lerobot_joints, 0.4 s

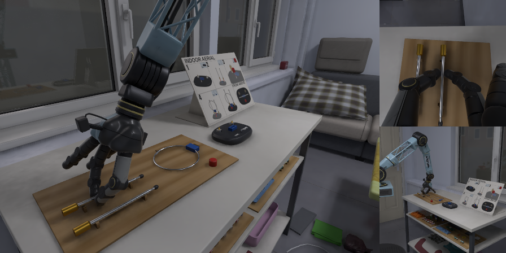R joints -6 49 26 109 28 21 -15, 593 409 34, -10 49 -87, 98 21 1, 5, tips 0 -16 177, 30 122 160, 0 12 179, -30 125 157. Torso joints 472. Camera 152 457 352, 78 -50 -38, -54 -84 0
{"j1.pos": -5.5, "j2.pos": 48.9, "j3.pos": 26.4, "j4.pos": 109.2, "j5.pos": 27.6, "j6.pos": 21.2, "j7.pos": -15.5, "grip.pos": 3, "thumb_x.pos": 0.0, "thumb_y.pos": -15.6, "thumb_z.pos": 176.5, "index_x.pos": 30.3, "index_y.pos": 121.7, "index_z.pos": 159.7, "middle_x.pos": 0.0, "middle_y.pos": 12.3, "middle_z.pos": 179.0, "ring_x.pos": -30.3, "ring_y.pos": 124.5, "ring_z.pos": 156.9, "t1.pos": 472.3}

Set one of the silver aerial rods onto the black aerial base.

{"j1.pos": 0.2, "j2.pos": 44.3, "j3.pos": 29.7, "j4.pos": 113.9, "j5.pos": 24.3, "j6.pos": 17.4, "j7.pos": -23.0, "grip.pos": 0, "thumb_x.pos": 0.0, "thumb_y.pos": -11.6, "thumb_z.pos": 174.2, "index_x.pos": 30.3, "index_y.pos": 113.2, "index_z.pos": 166.1, "middle_x.pos": 0.0, "middle_y.pos": 4.7, "middle_z.pos": 175.4, "ring_x.pos": -30.3, "ring_y.pos": 113.2, "ring_z.pos": 165.6, "t1.pos": 472.5}
